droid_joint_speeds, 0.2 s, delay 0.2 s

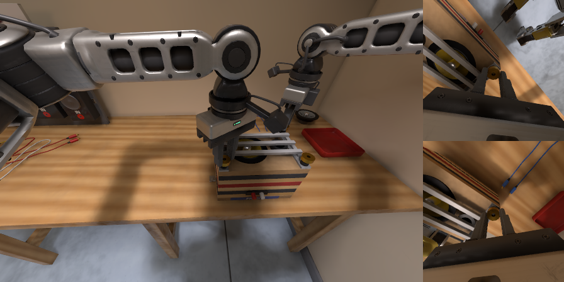R joints 126 37 -127 86 -61 81 167, 494 -230 1062, 0 0 -100, 77 -63 0, 26. L joints 106 11 -88 100 106 -92 -54, 353 -31 1062, 0 0 -100, -58 81 0, 26. Torso joints 420. Base. Head 0 40. Camera 125 0 1303, 77 0 -64, 0 -100 0

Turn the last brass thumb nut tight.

[0.00, 0.00, 0.00, 0.00, 0.00, 0.00, 0.01, 0.63, 0.00, 0.00, 0.00, 0.00, 0.00, 0.00, 0.00, 1.00, 0.000, 0.000, 0.000, 0.00, 0.00, 0.00]
